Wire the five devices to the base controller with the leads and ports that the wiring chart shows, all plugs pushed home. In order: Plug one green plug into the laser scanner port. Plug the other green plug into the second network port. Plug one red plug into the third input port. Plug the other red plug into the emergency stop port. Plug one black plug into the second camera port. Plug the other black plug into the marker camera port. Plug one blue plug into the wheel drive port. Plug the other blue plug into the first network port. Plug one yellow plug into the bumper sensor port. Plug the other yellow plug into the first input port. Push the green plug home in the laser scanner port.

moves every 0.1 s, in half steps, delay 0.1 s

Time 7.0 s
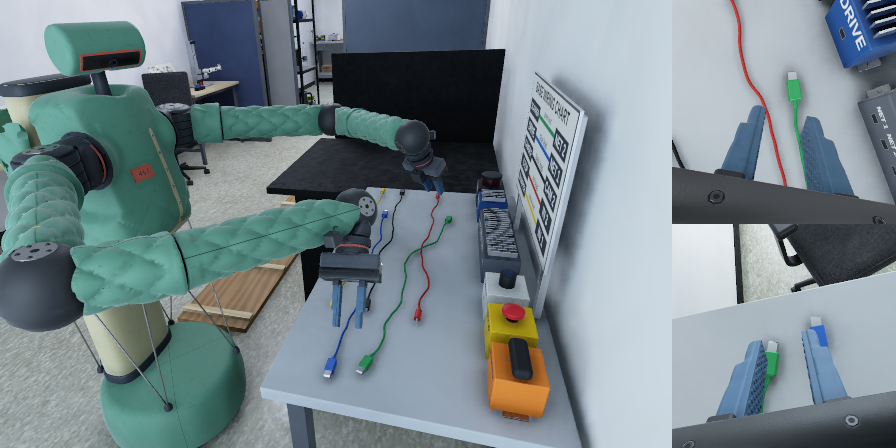C527 R500630391485574435404505528030e399577364 L568624524539582541573499432030e489584615

R545530522508534502500e578502557 L531558501513464493500e511494413
R540528522508530502500 L530554500511468492500
R529520518506522501500e557510542 L521544503508476493500e506506430
R518512512504514500500e541504534 L512528502505484496500
L504506502502492496500
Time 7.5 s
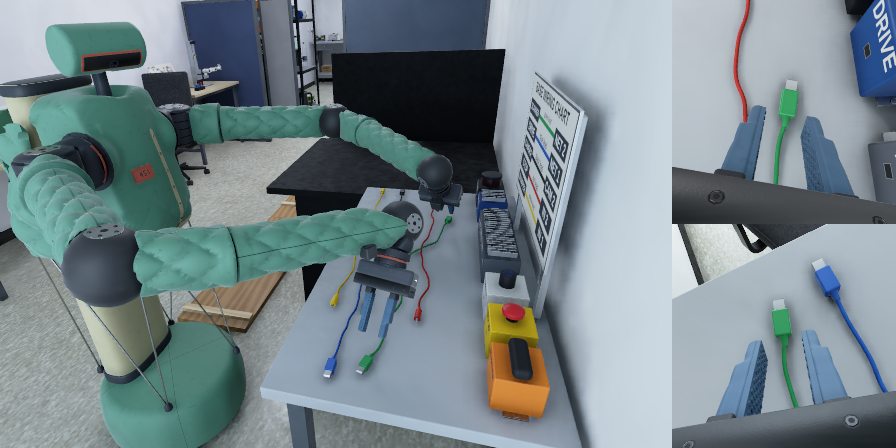C527 R510637395468577445414500550030e412576373 L575637524531576557588500453030e491581601

R500498504500502500500 L499500502
hold
hold
hold
hold
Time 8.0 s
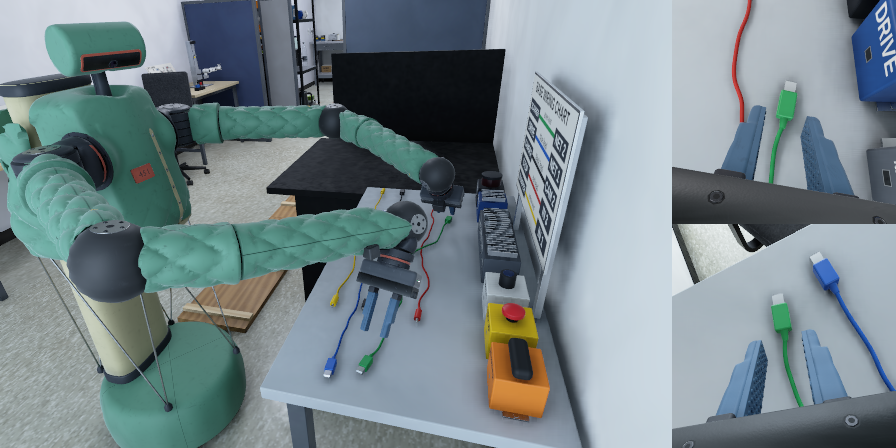C527 R510637395468577446414500551030e412576374 L575638524531576558589500454030e491582600

R496494503 L497496501
R495492502 L495494502
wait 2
L499498502
hold
R496502498e512498511 L500502504
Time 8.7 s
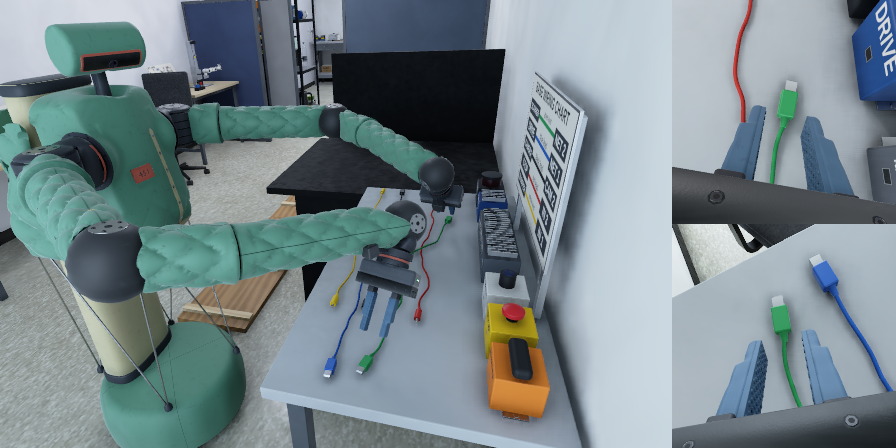C527 R510637395468578446414500551030e412576374 L575637524531576558589500453030e491582600

R493510492e509486509 L504510509
R490518481e509476509 L510522515
R486530472e507472508 L516532520
R483532468500502500500e507474508 L517536523500502500500
R485530473e508492507 L514530524
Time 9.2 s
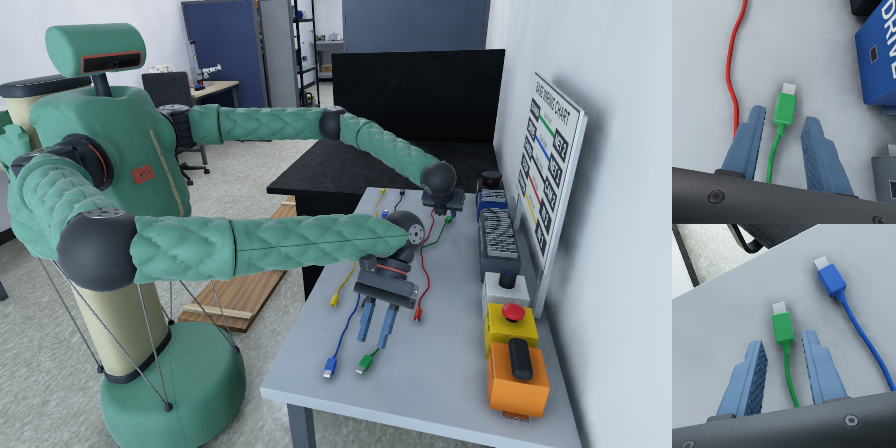C527 R507643390467577446414500551030e410568373 L578643527531576558589500453030e491585601

R487522482e506504506 L509520521
R491512491e506512506 L504510514
R495504497 L500506509
hold
hold
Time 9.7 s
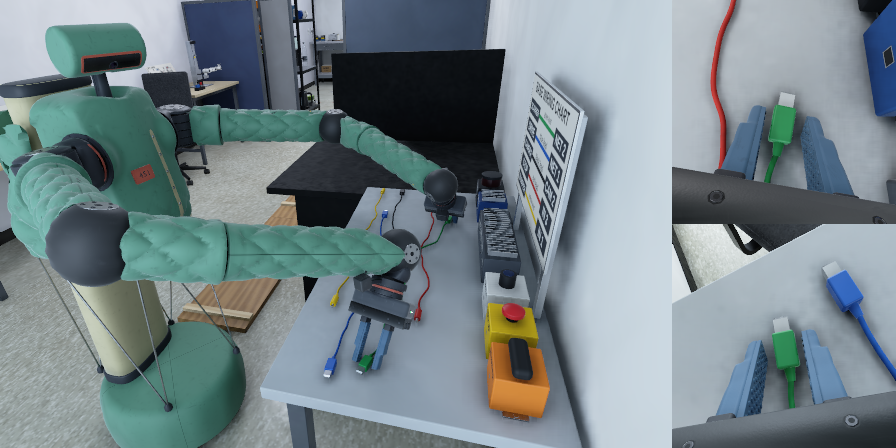C527 R505647386467577446414500552030e409567372 L580648530531575558588500453030e491587603

R498498504500500500470 L499498502500500500470
hold
hold
hold
hold
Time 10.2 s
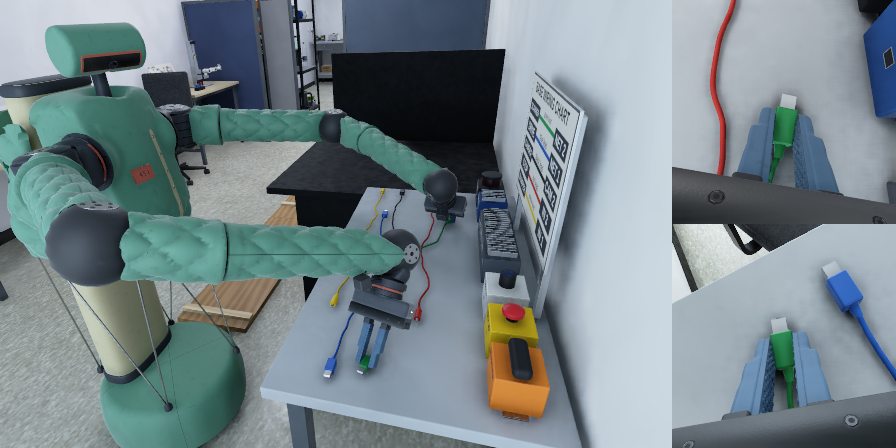C527 R505647386467577446414500552016e409567372 L580648530531575558588500453016e491587602

hold
R500490504500498500500 L498492504
R504478509500494500500 L499486506500502500500
R513462523500484500500 L502474513500508500500
R523452542500474500500 L505464521500514500500
R538460564500466500500 L509460530499522502500
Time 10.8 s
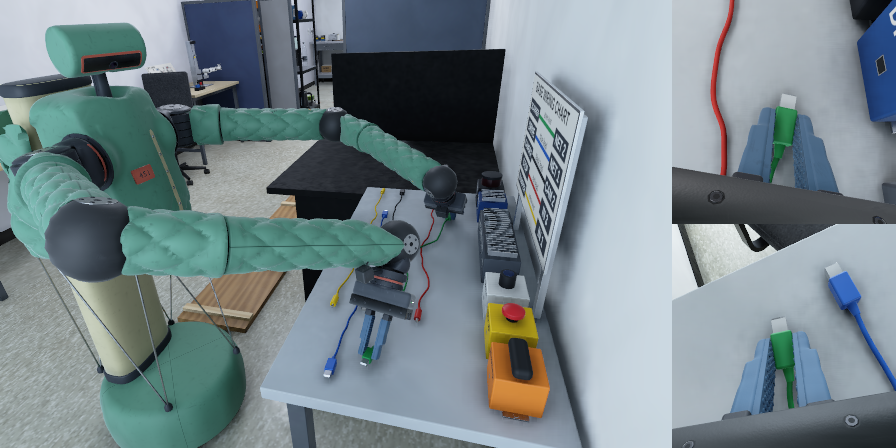C527 R508642391473578443409500542016e410564373 L581643532534575556585500448016e491584606

R548474579500464500500 L511468534499528502500
R555488587500462500500 L513480535498530499500
R557494591499460497500e557500554 L514488533498530499500
R555496592499460497500e556498556 L512494532500528500500
R555494594500460500500e553502557 L511494534500530500500
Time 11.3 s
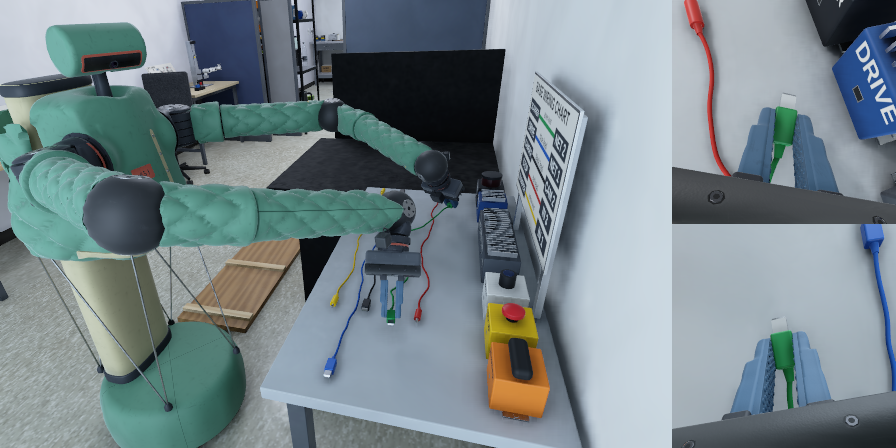C527 R523638413495577437400500508016e421560384 L584639541547576545569500427016e488580621

R555496592500462500500e552504558 L510496535500530500500
R555496594500460500500 L510496535500530500500
R555494592501462498500 L510496531500530500500
R555496594503462499500 L510496531498530499500
R555498594500460500500 L510494531498530499500
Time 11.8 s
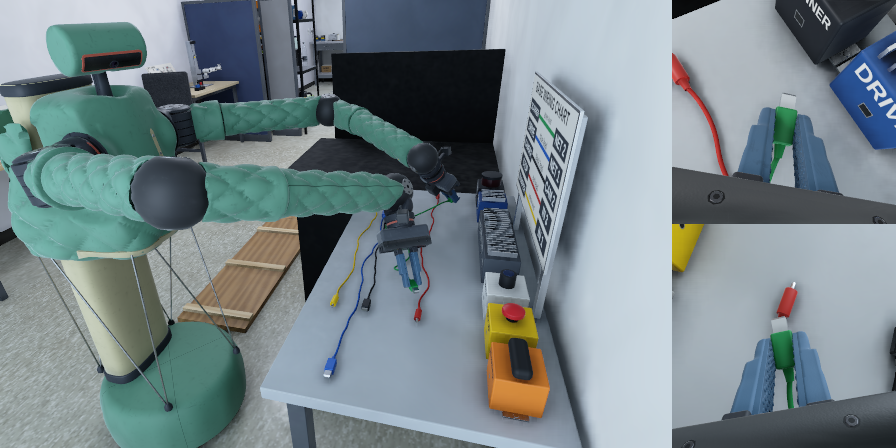C527 R538638438517578439404500473016e432559397 L588639549558576531546500411016e484579637

R554496593500460500500e544512561 L510494531500530500500
R555496594501460498500e541508562 L509494530500530500500
R555494594501460498500 L509494530500530500500
R553496595501460498500 L509494530500530500500e485502535
R553496595501460498500 L509494530500532500500
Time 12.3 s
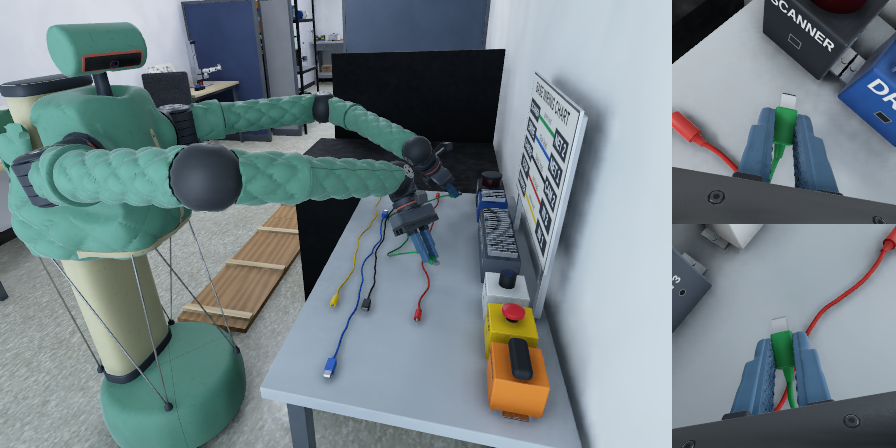C527 R554638464538577449420499440016e441559411 L591638558564576514520500402016e479579651

R552496592501462498500 L508494527498530499500
R554496593501460498500 L508494527498530499500
R554494593500460500500 L508494527500530500500
R553496595500460500500e531522567 L509496525500530500500
R549498589501462498500 L513504518500530500500
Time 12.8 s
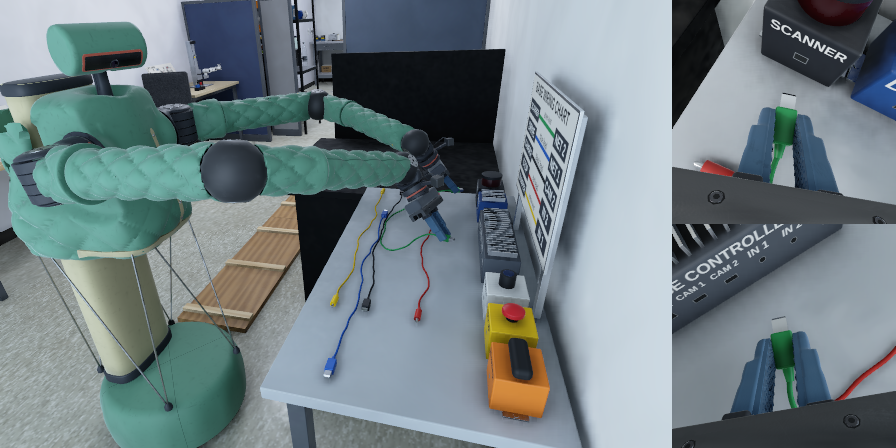C527 R568638489553578465446499416016e448562425 L594638566565576495493500400016e473579662

R549502577503462499500 L516512509500528500500
R545512550503464499500 L520514502500524500500
R540518522501470498500 L519514494500518500500e511512481
R528514504501480498500 L514508492
R514506496 L507500495500504500500
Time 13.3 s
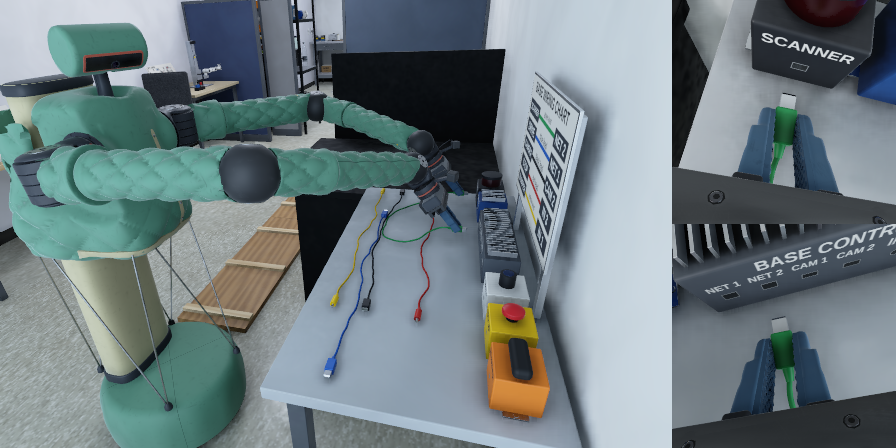C527 R580642502561578482472500404016e451568432 L599642566563576483474500403016e473581662

R505496496501498498500
R498498499
hold
hold
hold
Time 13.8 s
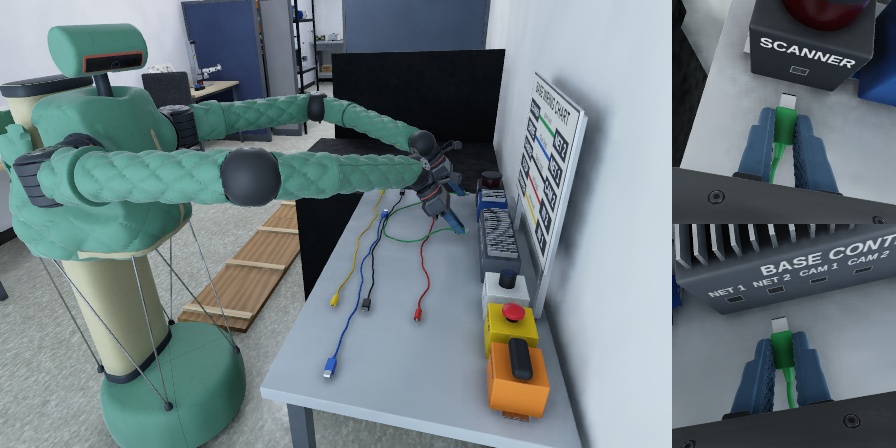C527 R581642501561577483473500404016e451568432 L600642566563576482473500404016e473581662

hold
R497494496 L496494498
R497494494 L496494495
hold
hold
